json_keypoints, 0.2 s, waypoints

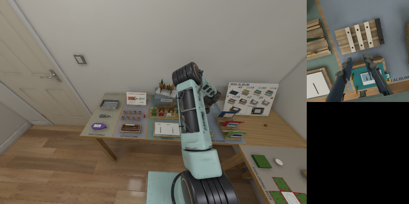R 530 -213 79, 5 1 -100, 0 -100 -1, 36. Base. Camera 1 139 780, 71 3 -71, 5 -100 0
{"arm": {"points": [523.5, -214.0, 198.8, 529.9, -185.3, 79.1, 529.8, -241.3, 78.8]}, "base": [0.0, 0.0, 0.000]}

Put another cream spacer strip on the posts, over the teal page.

{"arm": {"points": [512.7, -210.5, 193.3, 537.7, -181.9, 76.1, 537.7, -237.9, 75.8]}, "base": [0.0, 0.1, 0.000]}
